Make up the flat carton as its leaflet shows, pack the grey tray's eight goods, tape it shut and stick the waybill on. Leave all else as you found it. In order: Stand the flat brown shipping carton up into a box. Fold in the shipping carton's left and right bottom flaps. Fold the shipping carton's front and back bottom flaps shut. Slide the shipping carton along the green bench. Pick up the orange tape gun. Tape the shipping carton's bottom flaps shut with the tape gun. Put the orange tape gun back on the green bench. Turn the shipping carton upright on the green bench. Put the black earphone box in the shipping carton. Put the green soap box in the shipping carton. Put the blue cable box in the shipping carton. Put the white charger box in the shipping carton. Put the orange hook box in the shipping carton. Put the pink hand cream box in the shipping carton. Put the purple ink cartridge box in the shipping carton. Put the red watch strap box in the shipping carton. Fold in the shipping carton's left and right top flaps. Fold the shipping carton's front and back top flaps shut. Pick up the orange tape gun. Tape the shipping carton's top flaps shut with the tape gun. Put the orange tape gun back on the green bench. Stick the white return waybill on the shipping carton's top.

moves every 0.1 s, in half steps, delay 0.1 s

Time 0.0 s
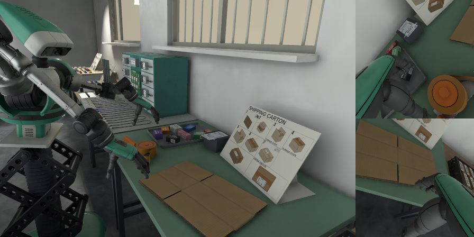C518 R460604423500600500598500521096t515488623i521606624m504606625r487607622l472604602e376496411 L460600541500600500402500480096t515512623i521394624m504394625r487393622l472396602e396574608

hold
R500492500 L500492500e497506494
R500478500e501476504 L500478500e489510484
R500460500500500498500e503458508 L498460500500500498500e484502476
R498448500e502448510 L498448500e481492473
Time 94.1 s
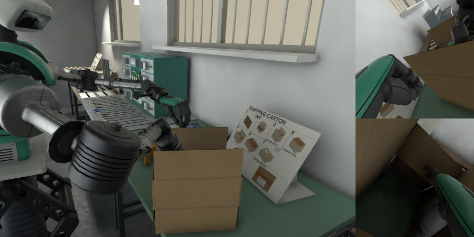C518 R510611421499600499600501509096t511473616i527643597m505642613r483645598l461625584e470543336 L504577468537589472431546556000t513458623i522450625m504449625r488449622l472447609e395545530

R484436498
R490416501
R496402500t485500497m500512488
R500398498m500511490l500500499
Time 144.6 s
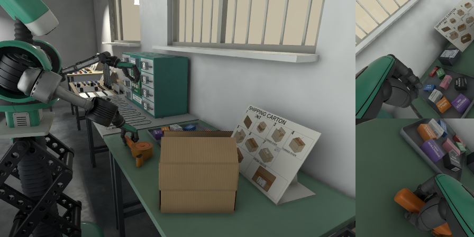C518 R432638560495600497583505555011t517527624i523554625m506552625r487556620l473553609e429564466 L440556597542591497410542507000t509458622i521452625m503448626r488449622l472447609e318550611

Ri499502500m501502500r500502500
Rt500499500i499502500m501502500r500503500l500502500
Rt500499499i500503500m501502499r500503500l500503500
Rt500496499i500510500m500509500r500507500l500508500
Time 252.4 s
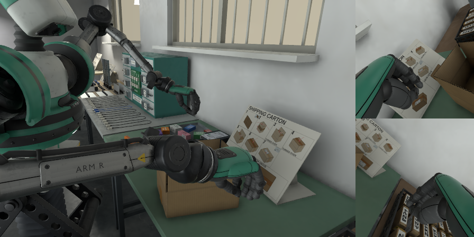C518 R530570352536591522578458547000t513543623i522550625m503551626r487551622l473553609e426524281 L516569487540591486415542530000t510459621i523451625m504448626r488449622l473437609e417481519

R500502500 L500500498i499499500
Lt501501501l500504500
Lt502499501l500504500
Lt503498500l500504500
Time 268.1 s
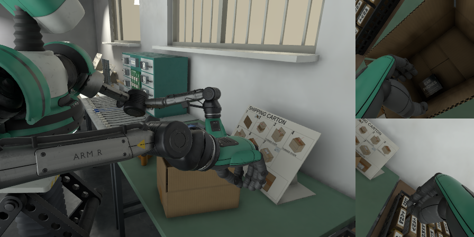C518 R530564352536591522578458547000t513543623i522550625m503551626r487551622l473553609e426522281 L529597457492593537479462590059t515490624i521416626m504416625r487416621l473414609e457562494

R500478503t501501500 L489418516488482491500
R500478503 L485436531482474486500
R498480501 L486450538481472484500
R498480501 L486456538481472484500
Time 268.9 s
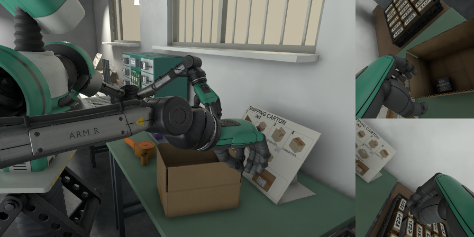C518 R530555352536591522578458547000t513543623i522550625m503550626r487551622l473553609e425521281 L525570466502599515446489583059t515490624i521416626m504416625r487416621l473414609e447561509

R500480500 L485458536481472484500
R498482501 L485458533481472484500
R500482500 L485458533481472484500
R500480500 L485458533481472484500
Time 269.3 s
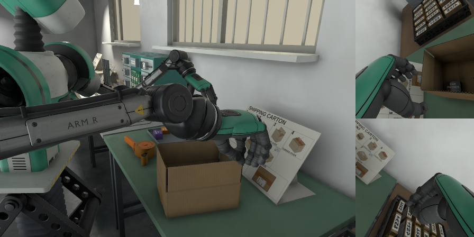C518 R530551352536591522578458547000t513543623i522550625m503550626r487551622l473553609e425521281 L522561473514599502429508570059t515490624i521416626m504416625r487416621l473414609e437563515

R500480500t501502500 L485460533481472484500
R500480500 L483460535483472483500
R500480500 L485460536483472483500
R500480500 L485460533481472484500
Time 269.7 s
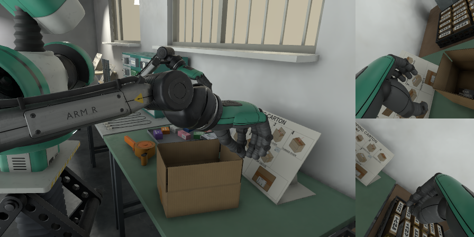C518 R530547352536591522578458546000t513543623i522550625m503551626r487551622l473553609e426521281 L519551480527596493418527551059t515490624i521416626m504416625r487416621l473414609e427565519

R500482500 L485460533481472484500
R500486500 L489468526486478488500
R500492500 L494484512
hold
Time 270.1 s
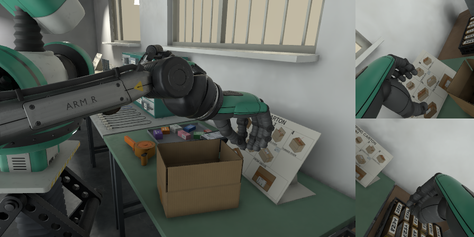C518 R530544352536591522578458546000t513543623i522550625m503551626r487551622l473553609e426522281 L516543487540591487415542531059t515490624i521416626m504416625r487416621l473414609e420569519

R502500499 L500500500500500500500
hold
L500500500
hold
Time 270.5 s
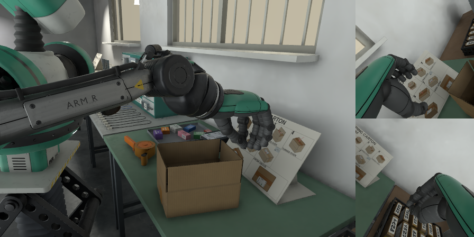C518 R530543352536591522578458546000t513543623i522550625m503551626r487551622l473553609e426522281 L516543487540591486414542530059t515490624i521416626m504416625r487416621l473414609e420569519

hold
R498498501
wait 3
R500500500 B499501498
Rt500501499 B497504494
B493509488
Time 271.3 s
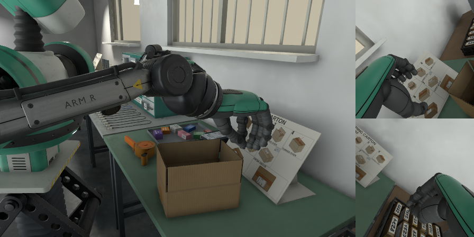C518 R530543351536591522578458546000t513543623i522550625m503551626r487551622l473553609e426522281 L516543487540591486415542530059t515490624i521416626m504416625r487416621l473414609e420569519

B489515482
R495496506499500498500 B486520475
B484524469
B481528464
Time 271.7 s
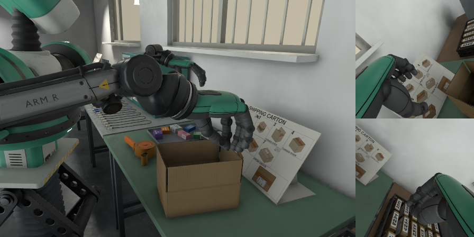C518 R520543350538591520581458541000t513543623i522550625m503550626r487551622l473553609e415522285 L515543486539591484417542535059t515490624i521416626m504416625r487416621l473414609e421569524

B478532459
B476536455
B474538452
Rt501502500 B472540449
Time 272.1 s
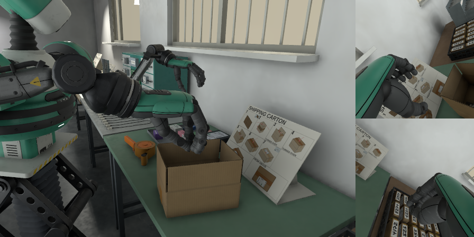C518 R502543349540591515585458531000t513543623i522550625m503550626r487551622l473553609e390522297 L514543484537591479422542546059t515490624i521416626m504416625r487416621l473414609e425569533

B472542447
B472544446
B471543446
B471542447
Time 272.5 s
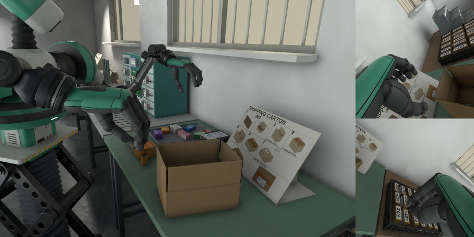C518 R478543352542591508589458517000t513543623i522550625m503551626r487551622l473553609e359522318 L511542483533591474430542557059t515490624i521416626m504416625r487416621l473414609e431569545

B472541448
B474540450
B475538453
B477534457
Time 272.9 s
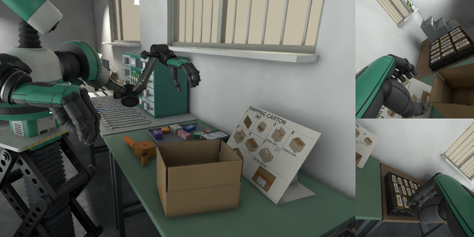C518 R455543357543590501590457503000t513543623i522550625m503551626r487551622l473553609e333522342 L508542482529591469440543567059t515490624i521416626m504416625r487416621l473414609e439569556

B479530461
B481527466
B484523472
B488517478
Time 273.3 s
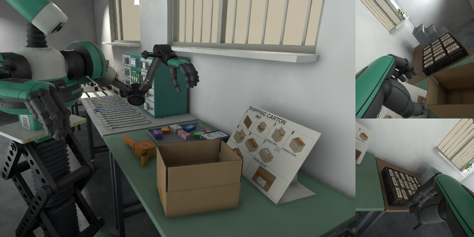C518 R440543364542591497590458493000t513543623i522550625m503551626r487551622l473553609e315522364 L506543482525591466448542574059t515490624i521416626m504416625r487416621l473414609e446569563

B491512484
B494507490
hold
hold
